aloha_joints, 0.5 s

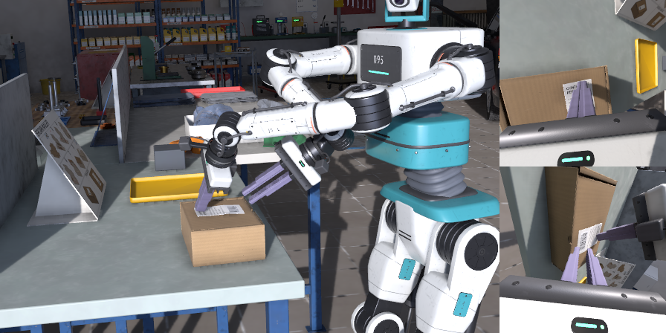R joints 91 -10 -118 95 48 -102 36, 498 -1 916, 75 -36 -56, 57 -7 82, 16. L joints 80 17 -91 57 110 -53 27, 618 -18 900, 13 -59 -80, -10 -81 58, 0. Torso joints 383. Base. Camera 1003 1522 1355, -31 -92 -22, -95 32 -4
[1.391, 0.294, -1.585, 0.998, 1.920, -0.931, 0.469, 0.00, 1.589, -0.174, -2.062, 1.652, 0.843, -1.776, 0.629, 0.13, 0.383, 0.000, 0.000, 0.000]

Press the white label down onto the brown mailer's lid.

[1.411, 0.332, -1.592, 1.080, 1.900, -0.927, 0.526, 0.00, 1.717, 0.114, -1.842, 1.859, 1.128, -1.741, 0.391, 0.39, 0.384, 0.000, 0.000, 0.000]
